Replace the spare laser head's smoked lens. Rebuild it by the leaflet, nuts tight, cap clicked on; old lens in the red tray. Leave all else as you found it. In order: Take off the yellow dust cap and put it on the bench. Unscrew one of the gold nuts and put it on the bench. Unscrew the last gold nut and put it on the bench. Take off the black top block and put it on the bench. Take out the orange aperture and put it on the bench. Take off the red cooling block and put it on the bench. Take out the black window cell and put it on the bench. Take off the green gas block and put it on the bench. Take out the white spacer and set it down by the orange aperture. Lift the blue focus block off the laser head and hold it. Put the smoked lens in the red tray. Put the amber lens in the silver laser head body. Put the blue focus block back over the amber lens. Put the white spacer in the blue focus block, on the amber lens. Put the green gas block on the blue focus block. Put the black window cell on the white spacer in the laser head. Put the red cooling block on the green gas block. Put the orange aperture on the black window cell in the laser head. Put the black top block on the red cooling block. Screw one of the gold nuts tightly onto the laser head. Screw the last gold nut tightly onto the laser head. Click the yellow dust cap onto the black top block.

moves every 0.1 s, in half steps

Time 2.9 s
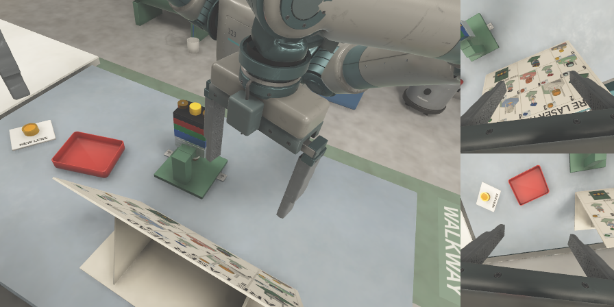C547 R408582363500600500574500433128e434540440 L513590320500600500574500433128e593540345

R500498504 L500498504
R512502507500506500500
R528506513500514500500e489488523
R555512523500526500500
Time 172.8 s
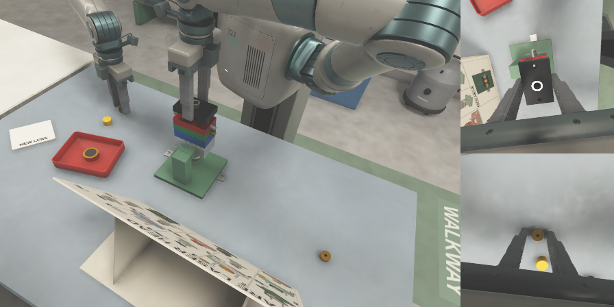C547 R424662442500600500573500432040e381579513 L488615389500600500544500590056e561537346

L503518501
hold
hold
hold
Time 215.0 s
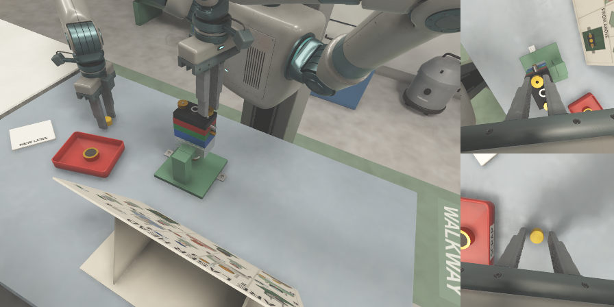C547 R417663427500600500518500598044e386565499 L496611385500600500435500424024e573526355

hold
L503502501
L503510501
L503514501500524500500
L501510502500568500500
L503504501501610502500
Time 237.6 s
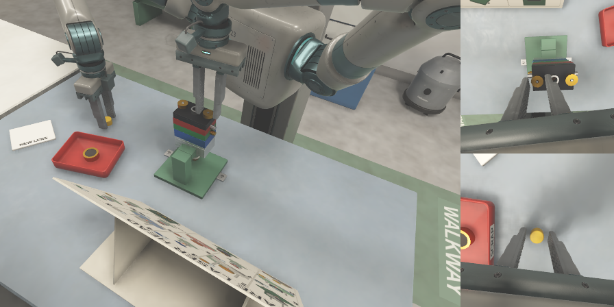C547 R417663427500600500518500598044e386565499 L496613385500600500403500524031e573524357

L503498501500358500500
L502498499500392500500
L502498499498440501469
L502498499500514500500e497518479
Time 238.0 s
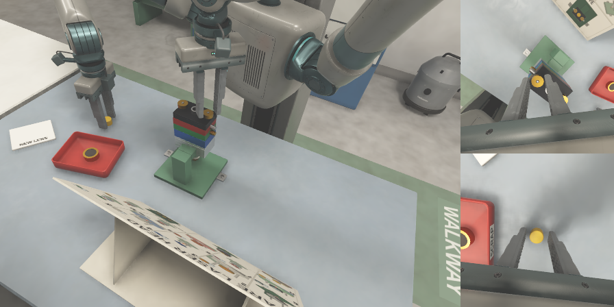C547 R417663427500600500518500598044e386565499 L496613385500600500409500458024e574516367

L503498501500578500500
L503498501500622500500
L503498501500640500500
L503498501500644500500
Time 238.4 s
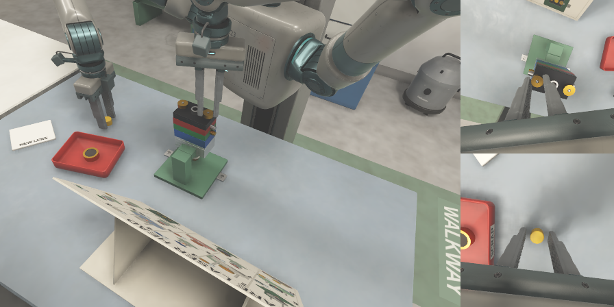C547 R417663427500600500518500598044e386565499 L496613385500600500401500511024e573524358

L503498501500646500500e487564435
L503498501502646499500
L503498501502646499500e484560448
L503498501502644499500
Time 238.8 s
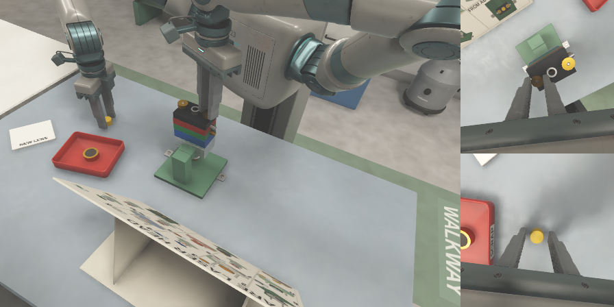C547 R417663427500600500518500598044e386565499 L496613385500600500442500581024e571534348

L503498501500644500500
L503498501501646502500e480560457
L503498501501646502500
L503498501500646500500e477554466
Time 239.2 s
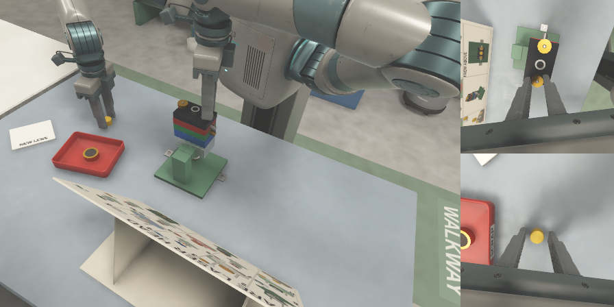C547 R417663427500600500518500598044e386565499 L496613385500600500521500598024e568544341

L503498501500646500500
L503498501499646498500e473552471
L503498501500646500500
L503498501500644500500e471552476
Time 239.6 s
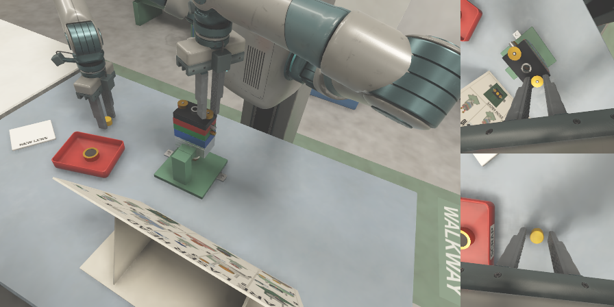C547 R417663427500600500518500598044e386565499 L496613385500600500587501549024e564552335

L503498501500644500500
L503498501499646498500e471550481
L503496501499646498500
L503496501499646498500
